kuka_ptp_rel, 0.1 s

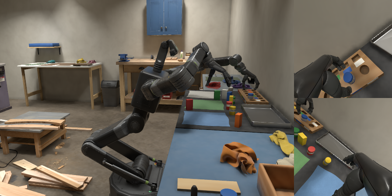R joints 137 52 -78 117 -91 98 -116, 484 -196 193, 0 0 -100, 100 0 0, 96, tips 15 -12 123, 21 106 124, 4 106 125, -13 107 122, -28 104 102. L joints 125 27 -96 63 84 -66 34, 743 165 102, 1 -2 -100, -100 9 -1, 56, tips 15 -12 124, 24 -82 125, 6 -83 125, -10 -40 66, -21 -39 60. Torso joints 101. Base. Camera 320 -1647 459, -17 96 -24, 99 17 -2

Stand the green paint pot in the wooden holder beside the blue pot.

R: PTP_REL {A1 0.03, A2 -0.04, A3 0.01, A4 -0.05, A5 0.01, A6 0.02, A7 -0.01}
L: PTP_REL {A1 1.24, A2 1.18, A3 -0.45, A4 4.48, A5 -0.03, A6 -0.79, A7 2.81}
L: GRIP(58.4)
